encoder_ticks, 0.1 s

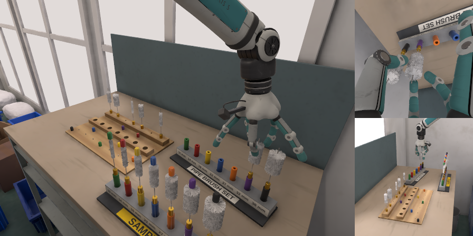R joints 14 53 69 -11 51 -32, 731 -210 196, 8 -18 -98, 91 40 0, 43, tips 0 -30 146, 103 -33 137, 17 23 146, -18 24 147, -102 -34 137. Torso joints 841. Base. Camera 288 -454 517, 52 71 -47, 81 -58 2
2212,2655,2831,1922,2629,1687,43,0,-30,146,103,-33,137,17,23,146,-18,24,147,-102,-34,137,841,0,0,2048

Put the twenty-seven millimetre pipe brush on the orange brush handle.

2210,2642,2834,1924,2639,1686,43,0,-30,146,111,-36,130,17,24,146,-18,24,147,-111,-36,130,841,0,0,2048
